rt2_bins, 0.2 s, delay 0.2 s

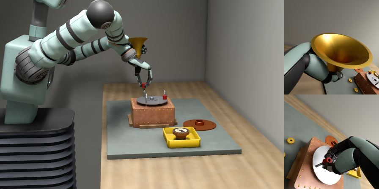R 492 -76 1000, 3 1 -100, 94 -34 3, 7, tips 13 28 105, 21 49 106, 5 48 106. L 498 304 1078, 0 -95 -31, -100 0 0, 28, tips 13 -19 104, 20 -59 105, 6 -60 105. Base. Camera 349 -1661 1363, 8 97 -25, 100 -9 -1

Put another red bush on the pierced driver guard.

0 127 128 125 130 127 128 255 128 128 128 128 128 128 128 128 128 128 128 128 128 128 128 214 128 128 128 128 128 128 128 128 128 128 128 128
